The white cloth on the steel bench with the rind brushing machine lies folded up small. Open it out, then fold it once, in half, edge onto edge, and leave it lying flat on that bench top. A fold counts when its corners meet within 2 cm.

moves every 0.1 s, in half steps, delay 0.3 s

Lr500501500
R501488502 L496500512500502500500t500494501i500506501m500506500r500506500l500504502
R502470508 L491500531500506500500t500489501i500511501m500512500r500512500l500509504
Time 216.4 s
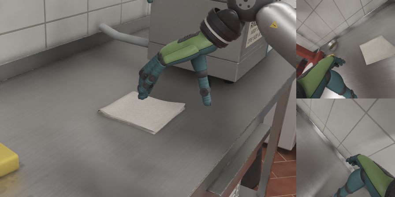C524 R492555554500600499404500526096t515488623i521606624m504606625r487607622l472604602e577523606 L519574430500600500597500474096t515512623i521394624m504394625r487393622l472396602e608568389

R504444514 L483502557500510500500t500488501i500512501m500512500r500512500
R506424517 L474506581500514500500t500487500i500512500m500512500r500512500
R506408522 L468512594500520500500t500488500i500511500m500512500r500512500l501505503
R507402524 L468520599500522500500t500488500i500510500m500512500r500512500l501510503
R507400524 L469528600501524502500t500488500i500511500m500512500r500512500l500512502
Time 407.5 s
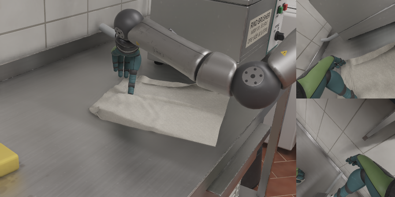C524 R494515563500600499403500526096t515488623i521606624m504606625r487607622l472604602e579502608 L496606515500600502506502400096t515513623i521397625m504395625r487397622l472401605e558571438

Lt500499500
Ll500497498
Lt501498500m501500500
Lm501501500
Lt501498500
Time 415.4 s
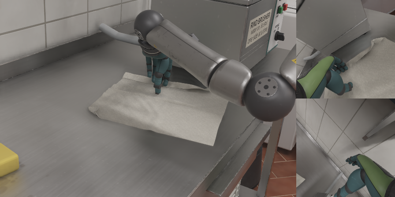C524 R494515563500600499403500526096t515488623i521606624m504606625r487607622l472604602e579502608 L517606512501600502471502404041t515481624i521426625m504425625r487424621l473423609e563574430

L501504506t500507500i500496500m500496500r500496500l500496500
L501504506t500504500i500499500m500499500r500499500l500499500
L501504506t499509500i500494500m500495500r500494500l500495500
L503504505t499505501i500499500m500499500r500499500l500499500
L503504505t499510500i500494500m500494500r500494500l500495500
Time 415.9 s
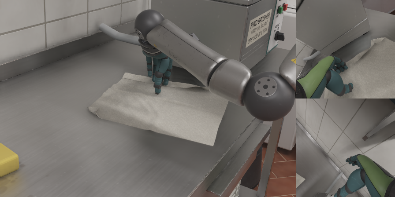C524 R494515563500600499403500526096t515488623i521606624m504606625r487607622l472604602e579502608 L517606513501600502471502404049t515485624i521422625m504421625r487421621l472419609e563574431

L503504505t500505500i500499500m500499500r500499500l500499500
L501504506t500509500i500494500m500494500r500494500l500494500
L500504504t500505500i500498500m500498500r500498500l500498500
L500504504t501509500i500493500m500493500r500493500l500495499
L500504504t501504500i500497500m500497500r500497500l501499500
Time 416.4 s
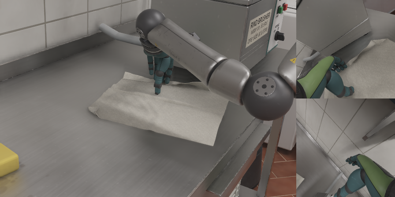C524 R494515563500600499403500526096t515488623i521606624m504606625r487607622l472604602e579502608 L518606515501600502471502404062t514494624i521417625m504417625r487416621l472414609e563574432

L501504506t501508499i500493500m500493500r501493500l500493497
L503504505t501504499i500497500m500496500r501497500l500496499
L503502505t501507499i500493500m500493500r500494500l500493497
L503502505t500503500i500498500m500498500r500498500l500498499
L501502506t500506500i500494500m500494500r500494500l500495498
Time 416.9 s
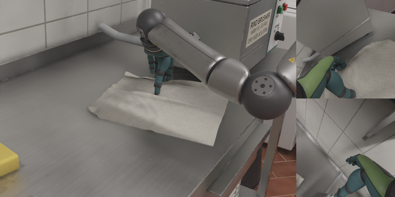C524 R494515563500600499403500526096t515488623i521606624m504606625r487607622l472604602e579502608 L518606516501600502471502404080t515503624i521409625m504409625r488408622l473408608e562574433

L501502506t500501500i500498500m500498500r500498500l500499500
L501502506t500504499i500494500m500493500r500494500l500495498
L501502506t500501500i500497500m500497500r500497500l500498499
L501500506t501504499i500494499m500494500r500493500l500495497
L501500506t501502499
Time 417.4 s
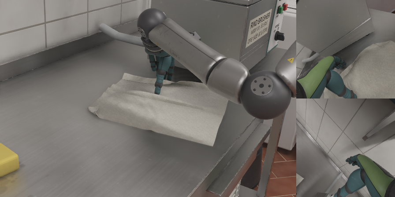C524 R494515563500600499403500526096t515488623i521606624m504606625r487607622l472604602e579502608 L519606518501600502471502404094t515511623i521402625m504402625r488402622l472402605e562575434

Lr500497500
Lt500499500
Lt500498500
Lt499497501
Lt499497501
Lt499497501
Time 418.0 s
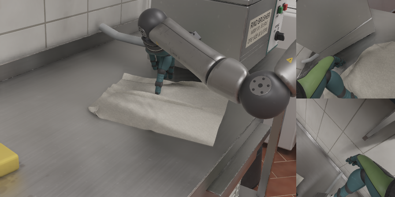C524 R494515563500600499403500526096t515488623i521606624m504606625r487607622l472604602e579502608 L519606519501600502471502404096t516514622i521395624m504396625r488395622l473399604e562575435

hold
Lt500498501
Lt501498501
Lt501497500
Lt501497500
hold
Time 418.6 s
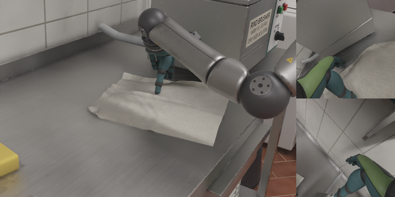C524 R494515563500600499403500526096t515488623i521606624m504606625r487607622l472604602e579502608 L519606519501600502471502404096t515511623i521395624m504396625r488395622l473399604e562575435

Lt500498500
Ll499498499
hold
Lt500498501
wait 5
Lt501499500
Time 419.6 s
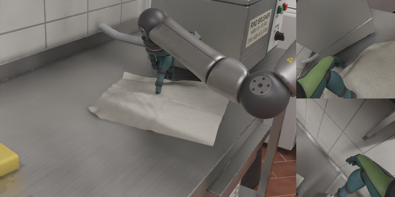C524 R494515563500600499403500526096t515488623i521606624m504606625r487607622l472604602e579502608 L519606519501600502471502404096t515507624i521395624m504396625r488395622l472397603e562575435

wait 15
Lt500499500
hold
hold
hold
hold
hold
hold
hold
hold
hold
hold
hold
hold
hold
Lt499500500
hold
hold
hold
hold
L500488500
L500474500500498500500t500492502i500506501m500503500r500502500l500502501
L503472498500488500500t500487502i500512501m500508500r500508500l500507503
L509480495502478499500t500486501i500514501m500512500r500511500l500510505
L515484491502472499500i500511500m500512500r500511500l500511504
L521484488502468499500t500493499i500511500m500512500r500511500l500512502
L527488483500468500500t500490499i500510500m500512500r500512500l500511501
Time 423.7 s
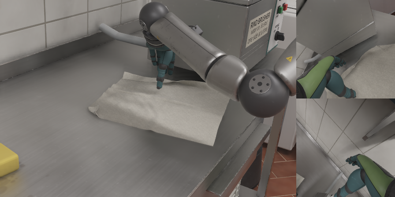C524 R494515563500600499403500526096t515488623i521606624m504606625r487607622l472604602e579502608 L519602519500600502475502403084t515500625i521402626m504399625r488398622l472402606e562574434

L529490482501466502500t500489500i500511500m500512500r500511500l500510500e537518468
L527494483503466501500t500490500i500512500m500512500r500512500l500509499
L527500486502466499500t500501500i500501500m500501500l500503499
L524504486500468500500t500496499i500503499m500502499r500508500l500503500
L524506486500468500500t500497500i500504500m500505500r500503500
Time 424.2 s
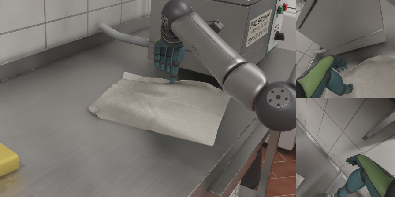C524 R494515563500600499403500526096t515488623i521606624m504606625r487607622l472604602e579502608 L525598515499600503504503400049t515484624i521421626m504419625r488417622l472421610e569577426

L525508487500466500500i500505500m500505500r500503500
L525512487500468500500m500504500
L522514487500470500500t500496500i500502500m500501500
L519514489502472499500t500499500i500501500m500501500
L510508494500484500500i500499500m500501500
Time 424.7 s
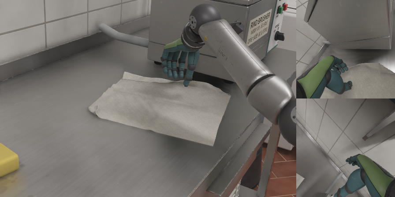C524 R494515563500600499403500526096t515488623i521606624m504606625r487607622l472604602e579502608 L532599512498600503535504406034t515478624i521429626m504428625r488428622l472427609e579582419

L503504498i500499500
L500502500500500500500t500501500
hold
L500500500
L500502500
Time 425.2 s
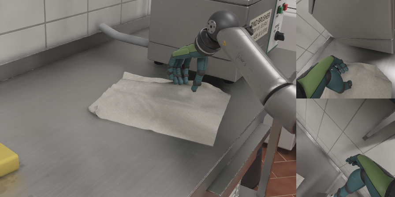C524 R494515563500600499403500526096t515488623i521606624m504606625r487607622l472604602e579502608 L536602509497600503552504415032t515476625i521430626m504430625r488429622l473427609e586585418

L500508500
L502516499
L502518499
L500518500
hold
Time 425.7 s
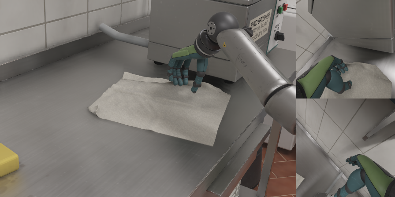C524 R494515563500600499403500526096t515488623i521606624m504606625r487607622l472604602e579502608 L536603509497600504552505415032t515477625i521430626m504430625r488429622l473427609e587585417

Lt500503500i500498500m500497500r500498500l500498500
L499504503t500503500l500497500
L499504505t500503500i500498500
L497504507t500506500i500496500m500497500r500496500l500496500
L496504505i500497500m500498500r500498500l500498500
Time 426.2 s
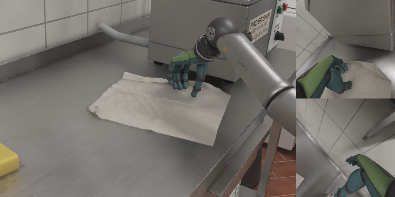C524 R494515563500600499403500526096t515488623i521606624m504606625r487607622l472604602e579502608 L536606510497600504552504415034t515477624i521428626m504428625r488428622l472426609e588585417

L496504505t501508500i500495500m500495500r500495500l500495500
L497502507t500505500i500498500m500498500r500498500l500498500
L497502507t500509500i500495500m500495500r500494500l500495500
L499504505t500506500i500497500m500497500r500497500l500498500
L499504505t500509500i500494500m500494500r500494500l500495500
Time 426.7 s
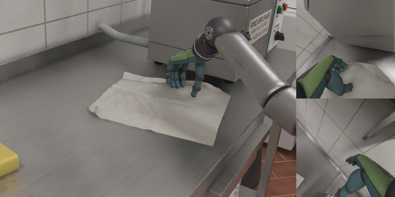C524 R494515563500600499403500526096t515488623i521606624m504606625r487607622l472604602e579502608 L535606511497600503552504415046t515484624i521423626m504423625r488423622l472420610e587586419

L498504504t501506500i500497500m500497500r500497500l500497500
L496504505t501509500i500494500m500494500r500494500l501497500
L497502507t501506500i500497500m500497500r500497500l500497500
L499502505500500500500t501508499i500494499m500494500r500494500l500495499
L498504504r500496500l500496499
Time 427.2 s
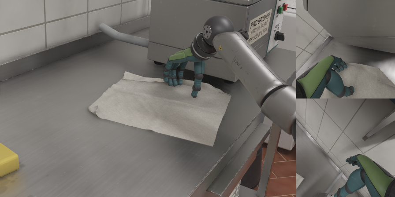C524 R494515563500600499403500526096t515488623i521606624m504606625r487607622l472604602e579501608 L534606512497600503552504415061t515493624i521417626m504417625r488416622l472415610e586586420

L496502505t501506499i500495500m500494500r500495500l500495498
L497502507t500504500m500497500
L497502507t500505500i500495500m500495500r500495500l500495498
L496502505t500502501i500497500m500497500l500497499
L496502505t500504500i500495500m500495500r500495500l500496498
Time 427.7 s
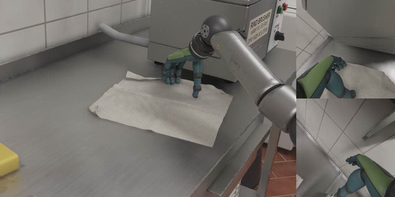C524 R494515563500600499403500526096t515488623i521606624m504606625r487607622l472604602e579501608 L533606514498600503552504415079t516503623i521409625m504409625r487409622l472408608e585586422

L498502504t499502500i500497500m500497500l500498499
L498502504t499504500i500495500m500495500r500495500l500496498
L496502505t499502500i500497500
L497502507t500504499i500497500m500494500r500495499l499494497
L497502507t500501499i500497500m500496500
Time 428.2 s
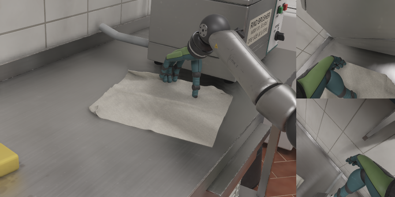C524 R494515563500600499403500526096t515488623i521606624m504606625r487607622l472604602e579502608 L533606515498600503552504415090t515508623i521403625m504403625r487402622l473404607e584587424

L497502507t500503498i500495499m501495500r500495500l500495497
L496500505
L498500504t501501500m500498500
Lt500498501
Lt500497502
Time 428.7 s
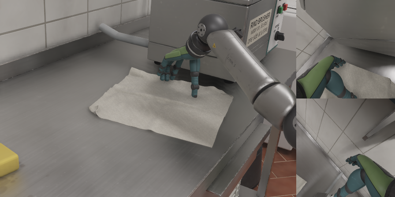C524 R494515563500600499403500526096t515488623i521606624m504606625r487607622l472604602e579502608 L532606517498600503552504415096t515514622i522396625m504395625r487395622l472398604e583587425

hold
Lt500497501
L500498500
L500484500
L499472498500496500500t500492502i500501500m500503500r500502500l499503502
